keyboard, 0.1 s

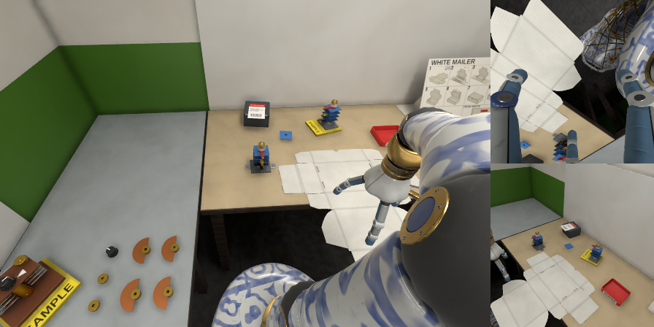R 302 495 306, 0 100 0, -97 0 -26, 142, tips 0 -82 147, 71 41 147, -71 41 147. Base. Head -15 47. Camera 691, 0 73 68, 100 0 0

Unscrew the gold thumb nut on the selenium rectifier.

B 17 0 0.0
